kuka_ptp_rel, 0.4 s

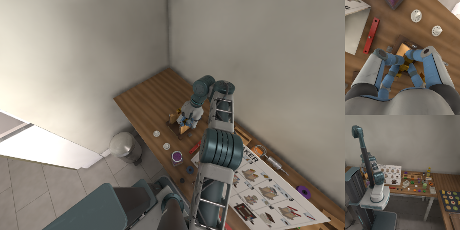R joints -97 -30 59 47 -62 81 22, -303 459 139, -1 -23 -97, -97 25 -5, 14, tips 0 -7 150, 23 0 157, 0 26 159, -21 0 156. Torso joints 585. Base. Head 141 60. Camera -110 203 760, -39 32 -86, 63 78 0

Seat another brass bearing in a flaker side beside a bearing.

PTP_REL {A1 4.30, A2 -5.86, A3 3.53, A4 -3.39, A5 0.57, A6 -0.40, A7 0.95}
GRIP(0.5)
SET_thumb({thumb_x 0.0, thumb_y 0.6, thumb_z -1.2})
SET_ring({ring_x -0.3, ring_y 0.0, ring_z 1.3})
SET_torso({t1 -0.9})
